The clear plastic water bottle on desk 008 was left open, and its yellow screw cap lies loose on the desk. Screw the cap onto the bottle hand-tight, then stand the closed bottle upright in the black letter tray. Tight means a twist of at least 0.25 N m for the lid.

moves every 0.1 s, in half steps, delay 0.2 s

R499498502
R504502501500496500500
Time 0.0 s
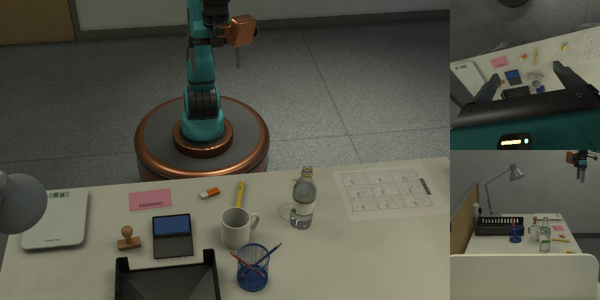C541 R490703564500600500599500512110

R511508499500488500495
R524522497500474500500
R538536493500460500493
R553554489500442500500
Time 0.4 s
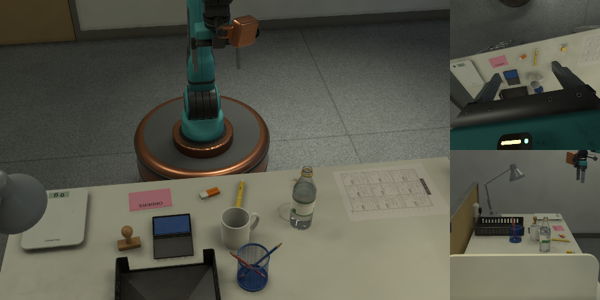C541 R492705564500600500598500519105

R569570485500426500494
R579582482500414500500
R585586480501408498493
R587586480501406498500
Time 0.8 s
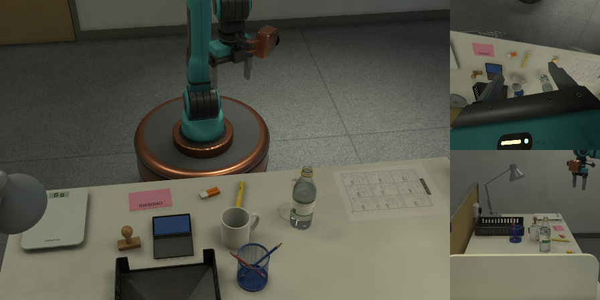C541 R504718561499600500580501560092

R587586480501406498493
R587588480501406498500
R588588478501406498493
R587588480501406498500
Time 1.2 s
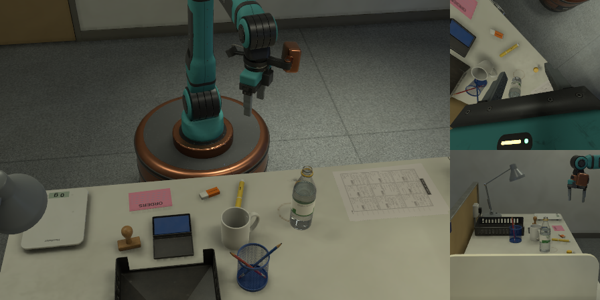C541 R520735556499600500530500595078

R587588480499406498493
R585588480501404498500
R585588480500404500494
R582590479500408500500
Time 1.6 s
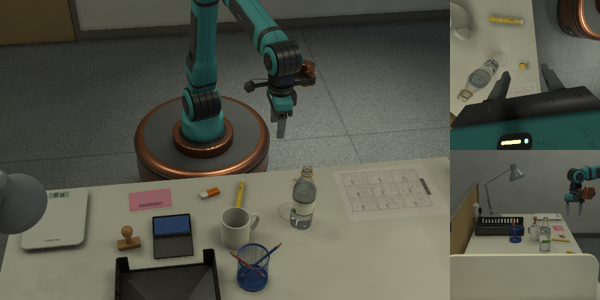C541 R537752552500600500468500595064

R576596483501414498500
R556604488501426498500
R533610493501440498496
R513602498498458499500
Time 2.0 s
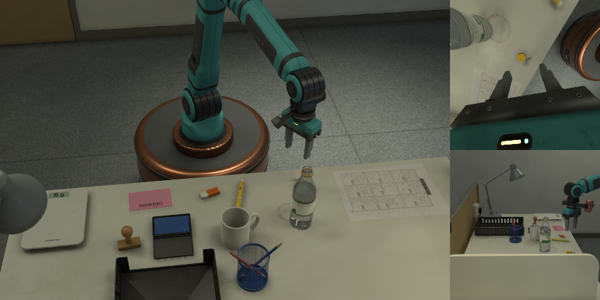C541 R551771548500600500422499562058

R504590501500472500500
R499566502500482500500
R498542501500488500500
R498520501
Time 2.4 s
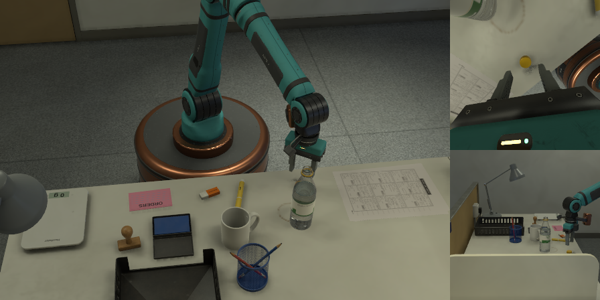C541 R554789548500600500410499543054

R499506502
hold
R498498501
hold
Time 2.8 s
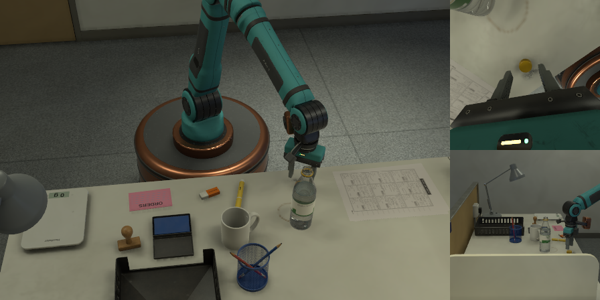C541 R554792548500600500409500541054

hold
hold
R498494501
R497494503
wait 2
